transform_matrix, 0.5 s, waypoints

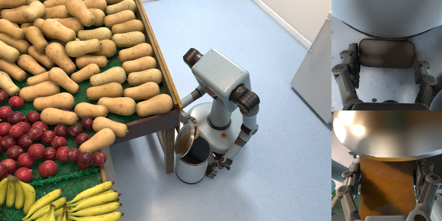R 310 17 444, 10 99 8, 36 4 -93, 88. L 265 215 12, 34 -29 -89, -67 -74 -2, 88. Camera 1024 681 1864, -36 -50 -79, -80 60 -1
right matrix: 0.927 0.362 0.096 0.310 -0.118 0.040 0.992 0.017 0.356 -0.931 0.080 0.444; gripper: 0.088
left matrix: 0.654 -0.674 0.344 0.265 -0.609 -0.739 -0.289 0.215 0.449 -0.020 -0.893 0.012; gripper: 0.088

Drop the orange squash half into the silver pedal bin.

right matrix: 0.895 0.439 0.083 0.335 -0.114 0.043 0.993 0.023 0.432 -0.898 0.088 0.434; gripper: 0.071
left matrix: 0.656 -0.676 0.336 0.264 -0.606 -0.737 -0.300 0.214 0.450 -0.007 -0.893 0.007; gripper: 0.078
